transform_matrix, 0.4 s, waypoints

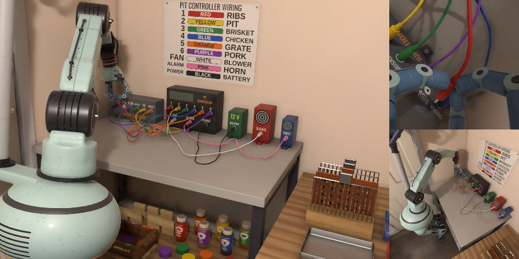R 548 264 105, 12 -13 -98, -43 89 -17, 6, tips 0 -14 132, 7 6 131, -6 8 131. Base. Camera -884 -747 529, 87 39 -30, 42 -91 4
matrix: -0.893 -0.432 0.124 0.548 -0.446 0.886 -0.127 0.264 -0.055 -0.169 -0.984 0.105; gripper: 0.006; thumb: 0.000 -0.014 0.132; index: 0.007 0.006 0.131; middle: -0.006 0.008 0.131
base: 0.000 0.000 0.000

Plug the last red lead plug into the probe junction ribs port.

matrix: -0.897 -0.426 0.116 0.578 -0.440 0.879 -0.180 0.269 -0.025 -0.213 -0.977 0.058; gripper: 0.000; thumb: 0.000 -0.005 0.127; index: -0.001 -0.001 0.124; middle: 0.002 -0.002 0.123
